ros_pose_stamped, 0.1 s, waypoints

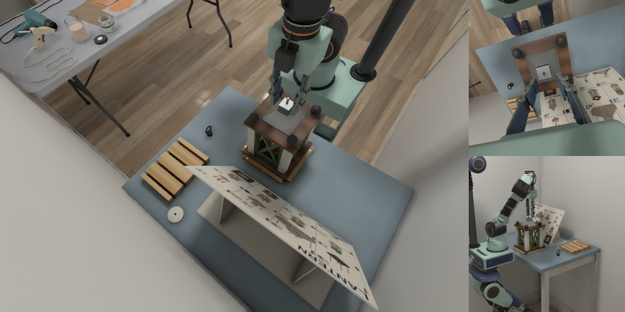R 340 49 273, 0 0 -100, 0 100 0, 46. Base. Camera 692 203 698, -33 -33 -88, -63 78 -6
pose: {position: {x: 0.3404, y: 0.0488, z: 0.2726}, orientation: {x: -0.001, y: 1.000, z: 0.002, w: 0.001}}
gripper: {position: 0.0461}
base: {forward: 0.0000, left: 0.0000, turn_left: 0.000}

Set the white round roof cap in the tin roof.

pose: {position: {x: 0.4121, y: 0.0519, z: 0.2954}, orientation: {x: 0.006, y: 1.000, z: 0.000, w: 0.001}}
gripper: {position: 0.0711}
base: {forward: -0.0004, left: -0.0004, turn_left: 0.000}
